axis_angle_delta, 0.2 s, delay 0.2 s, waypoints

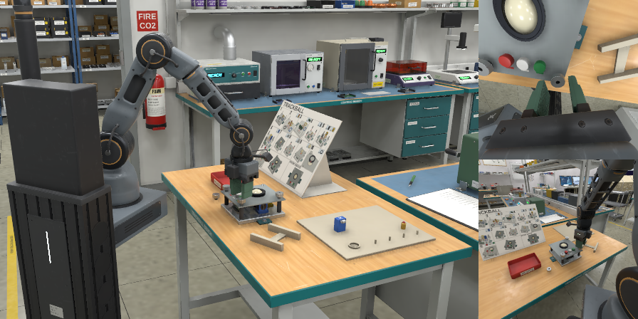R 228 -344 104, 0 0 -100, -32 -95 0, 35. Base. Camera -1088 -962 666, 86 41 -30, 43 -90 0

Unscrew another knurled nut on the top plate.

position: 0.1 0.1 -0.9; rotation: -0.71 0.50 0.49 0.4
base: 0.0 0.0 0.0
